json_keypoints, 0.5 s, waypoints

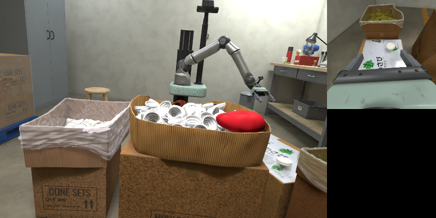R 447 592 666, 79 39 -48, 44 -90 0, 110. Base. Camera 1947 7 935, -96 -8 -26, -10 99 7
{"arm": {"points": [352.9, 546.0, 723.4, 418.7, 650.6, 665.4, 476.1, 534.0, 665.9]}, "base": [0.0, 0.0, 0.000]}

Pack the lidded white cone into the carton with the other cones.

{"arm": {"points": [353.7, 545.9, 723.2, 419.3, 650.5, 665.2, 476.8, 533.9, 665.6]}, "base": [129.4, -1.8, 0.001]}
